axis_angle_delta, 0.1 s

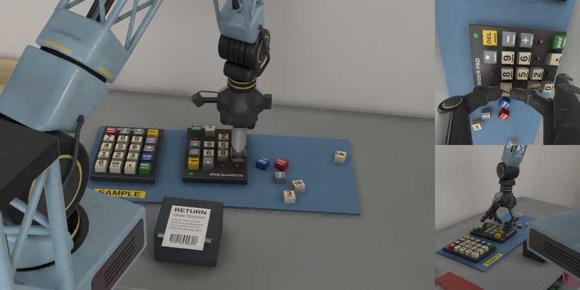R 699 -53 54, 9 4 -100, 92 38 10, 15, tips 0 -23 159, 30 105 172, 0 15 160, -30 96 176. Camera -520 -524 998, 75 32 -58, 41 -91 3

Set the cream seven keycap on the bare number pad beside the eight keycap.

position: 0.0 0.0 -0.7; rotation: -0.25 -0.96 -0.10 0.1; gripper: 0.0; thumb: 0.0 0.9 -0.5; index: 0.0 0.4 -0.3; middle: 0.0 -1.4 -0.8; ring: 0.0 0.0 0.0
